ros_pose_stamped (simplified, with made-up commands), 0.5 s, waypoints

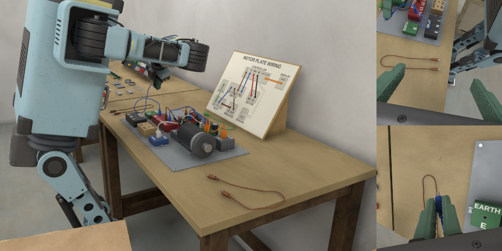R 392 174 130, 12 50 -86, 30 -84 -45, 11. L 212 380 250, 0 -70 -71, -100 -1 1, 99. Base. Camera -190 -1262 518, 43 83 -35, 89 -46 0
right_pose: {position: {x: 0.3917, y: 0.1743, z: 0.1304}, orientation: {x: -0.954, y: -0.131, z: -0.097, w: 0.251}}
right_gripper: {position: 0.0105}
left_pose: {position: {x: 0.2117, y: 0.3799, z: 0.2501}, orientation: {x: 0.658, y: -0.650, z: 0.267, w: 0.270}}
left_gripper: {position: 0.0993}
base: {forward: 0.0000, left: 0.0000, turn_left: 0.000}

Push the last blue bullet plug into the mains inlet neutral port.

right_pose: {position: {x: 0.2969, y: 0.1077, z: 0.1431}, orientation: {x: -0.971, y: 0.018, z: 0.188, w: 0.147}}
right_gripper: {position: 0.0004}
left_pose: {position: {x: 0.2116, y: 0.3798, z: 0.2506}, orientation: {x: 0.658, y: -0.650, z: 0.267, w: 0.269}}
